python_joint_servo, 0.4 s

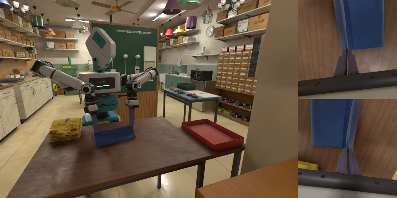R joints 120 29 -127 100 -69 60 -30, 489 -132 901, 10 7 -99, 99 -2 10, 4. L joints 110 28 -113 96 103 -69 -28, 495 101 901, 10 -7 -99, -99 2 -10, 4. Torso joints 314. Base. Camera 1370 -261 1306, -85 48 -24, 49 87 0
right.servo_j([2.094, 0.500, -2.209, 1.743, -1.205, 1.054, -0.519])
right.gripper.move(0.004)
left.servo_j([1.923, 0.484, -1.977, 1.679, 1.805, -1.208, -0.486])
left.gripper.move(0.004)
torso.move(0.314)
base.move(0.000, 0.000, 0.000)

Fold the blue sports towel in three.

right.servo_j([2.138, 0.575, -2.188, 1.975, -1.362, 1.035, -0.310])
right.gripper.move(0.006)
left.servo_j([2.005, 0.541, -2.024, 1.911, 1.726, -1.144, -0.311])
left.gripper.move(0.006)
